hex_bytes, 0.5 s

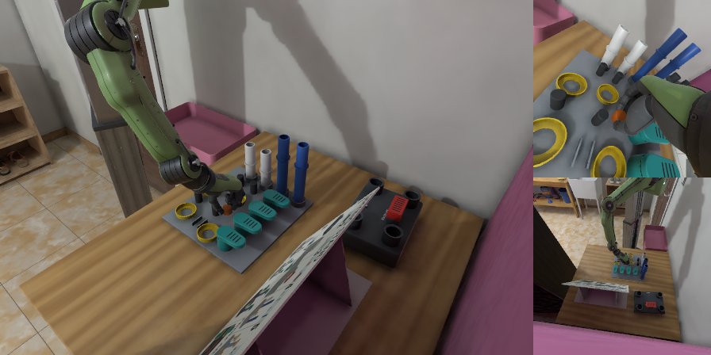R -104 613 662, 3 100 2, 77 -4 63, 20, tips 15 29 124, 24 63 126, 6 63 125, -10 41 58. Base. Camera 662, 0 61 79, 100 0 0

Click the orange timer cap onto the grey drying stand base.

8098067B67FD812763F4D7FA81E7F48037F27FB7FD7F47FE80080E7EC800800800
